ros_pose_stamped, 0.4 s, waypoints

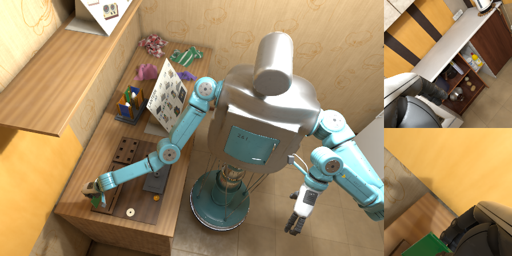R 471 -617 104, 0 0 -100, 15 -99 0, 0, tips 15 39 124, 23 54 125, 6 53 125. L 376 171 473, 0 0 -100, -100 0 0, 96, tips 15 12 123, 21 -106 124, 4 -106 125. Base. Camera 722 -114 1271, -56 -14 -82, -33 94 7
right_pose: {position: {x: 0.4714, y: -0.6166, z: 0.1044}, orientation: {x: -0.997, y: -0.073, z: 0.000, w: 0.002}}
right_gripper: {position: 0.0000}
right_thumb: {thumb_x: 0.0152, thumb_y: 0.0390, thumb_z: 0.1238}
right_index: {index_x: 0.0234, index_y: 0.0537, index_z: 0.1248}
right_middle: {middle_x: 0.0062, middle_y: 0.0533, middle_z: 0.1251}
left_pose: {position: {x: 0.3757, y: 0.1711, z: 0.4731}, orientation: {x: 0.707, y: -0.707, z: 0.000, w: 0.000}}
left_gripper: {position: 0.0960}
left_thumb: {thumb_x: 0.0152, thumb_y: 0.0120, thumb_z: 0.1231}
left_index: {index_x: 0.0212, index_y: -0.1057, index_z: 0.1242}
left_middle: {middle_x: 0.0041, middle_y: -0.1062, middle_z: 0.1253}
base: {forward: 0.0000, left: 0.0000, turn_left: 0.000}

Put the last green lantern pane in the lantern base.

right_pose: {position: {x: 0.4712, y: -0.6167, z: 0.1185}, orientation: {x: -0.997, y: -0.073, z: 0.000, w: 0.002}}
right_gripper: {position: 0.0001}
right_thumb: {thumb_x: 0.0170, thumb_y: 0.0504, thumb_z: 0.1194}
right_index: {index_x: 0.0224, index_y: 0.0490, index_z: 0.1230}
right_middle: {middle_x: 0.0056, middle_y: 0.0479, middle_z: 0.1224}
left_pose: {position: {x: 0.3757, y: 0.1712, z: 0.4732}, orientation: {x: 0.707, y: -0.707, z: 0.000, w: 0.000}}
base: {forward: -0.0002, left: 0.0000, turn_left: 0.000}
